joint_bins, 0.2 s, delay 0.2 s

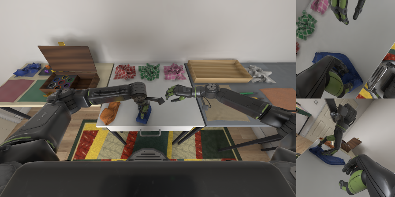R joints 52 60 -75 98 140 -36 -84, 445 -140 851, 12 48 -87, 22 85 49, 24, tips 15 27 124, 21 66 125, 4 67 125, -13 67 122, -27 68 110. L joints 63 24 -84 110 57 -90 64, 355 25 817, -44 16 -89, -84 29 46, 29, tips 15 -25 124, 21 -69 125, 4 -68 125, -13 -66 122, -28 -70 109. Torso joints 401. Base. Head 0 55. Camera 95 -2 1362, 57 0 -82, 0 -100 0

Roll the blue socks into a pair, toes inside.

128 128 128 128 128 128 128 64 128 128 128 128 128 128 128 128 128 128 128 128 128 128 128 126 135 118 145 94 136 143 82 128 128 128 128 128 128 128 128 128 128 128 128 128 128 128 128 128 128 128 128 128
